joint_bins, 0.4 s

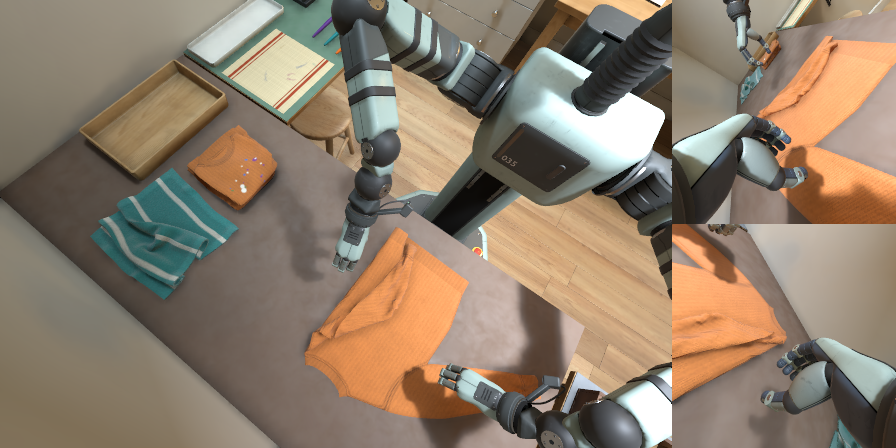R joints 137 43 37 123 37 12 -36, 490 -191 903, 0 0 -100, 96 29 0, 36, tips 12 15 105, 18 64 105, 3 63 106, -11 64 103. L joints 102 36 70 74 48 -39 -123, 555 144 876, 0 -4 -100, -8 100 -4, 36, tips 13 -15 104, 17 -64 105, 3 -64 105, -11 -65 102. Torso joints 665. Base. Camera 702 -131 1616, -33 -18 -93, -61 79 7

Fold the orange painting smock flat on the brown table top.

122 115 135 126 119 124 122 114 128 128 128 128 128 128 128 128 128 128 128 128 128 120 124 114 127 120 125 117 128 128 128 128 128 128 128 128 128 128 128 128 128 128 128 128
